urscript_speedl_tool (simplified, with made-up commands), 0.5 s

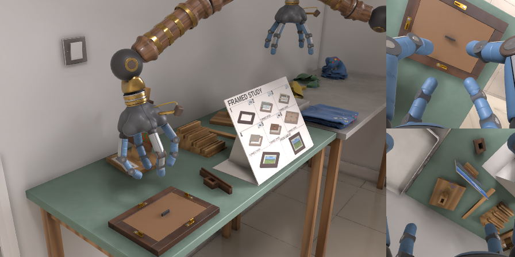R 413 302 1715, 0 100 0, -71 0 -70, 195, tips 0 -110 179, 109 0 179, 0 109 179, -109 0 179. L -107 492 956, 22 97 -12, 47 -21 -86, 71, tips 0 45 179, 47 0 178, 0 -46 179, -46 0 179. Base. Camera 1433, 0 37 93, 100 0 0

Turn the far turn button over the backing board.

right: speedl(in_tool([0.000, 0.001, 0.000, 0.00, 0.00, 0.00]), a=5)
right: rq_move(0)
right: set_thumb([0.000, 0.000, 0.000])
right: set_index([0.000, 0.000, 0.000])
right: set_middle([0.000, 0.000, 0.000])
right: set_ring([0.000, 0.000, 0.000])
left: speedl(in_tool([-0.038, -0.059, 0.064, 0.29, -0.01, -1.27]), a=5)
left: rq_move(185)
left: set_thumb([0.000, -0.016, 0.000])
left: set_index([-0.012, 0.000, 0.000])
left: set_middle([0.000, 0.014, 0.000])
left: set_ring([0.014, 0.000, 0.000])
set_base([0.000, 0.000, 0.000])
